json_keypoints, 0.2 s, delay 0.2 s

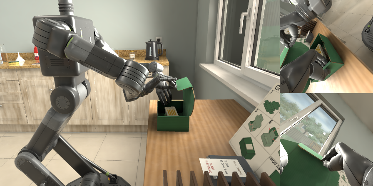R 481 21 963, 95 -4 -31, 31 -1 95, 0, tips 14 42 124, 21 50 125, 4 50 126, -12 47 122, -28 90 109. L 441 153 824, 32 -1 -95, 4 100 0, 3, tips 14 -37 123, 20 -54 125, 4 -55 125, -13 -56 121, -28 -52 109. Base. Camera 373 -920 1216, -6 95 -29, 100 6 -3
{"right": {"points": [366.8, 25.6, 1000.9, 477.6, 21.5, 953.8, 483.8, 21.2, 972.8], "thumb": [13.7, 41.8, 123.8], "index": [21.4, 49.5, 125.4], "middle": [3.9, 50.4, 125.9], "ring": [-12.3, 47.0, 121.6], "little": [-28.1, 90.1, 109.0]}, "left": {"points": [402.9, 154.5, 937.5, 441.8, 164.3, 823.8, 440.9, 141.2, 823.9], "thumb": [14.4, -36.7, 123.3], "index": [20.4, -54.5, 125.3], "middle": [4.1, -55.1, 124.8], "ring": [-12.9, -55.7, 120.9], "little": [-27.8, -51.6, 109.0]}, "base": [0.0, 0.0, 0.000]}

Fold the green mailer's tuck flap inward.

{"right": {"points": [398.6, 24.1, 959.2, 513.1, 19.7, 922.3, 517.7, 19.4, 941.8], "thumb": [15.2, 43.9, 122.6], "index": [21.5, 45.4, 124.3], "middle": [4.1, 46.7, 124.6], "little": [-27.8, 90.2, 109.0]}, "left": {"points": [403.5, 154.3, 929.0, 441.2, 163.0, 815.0, 440.6, 143.0, 815.0], "thumb": [21.1, -75.7, 101.3], "index": [19.0, -30.7, 113.4], "middle": [5.2, -42.5, 118.8], "ring": [-11.7, -51.4, 119.3], "little": [-27.9, -51.6, 109.0]}}
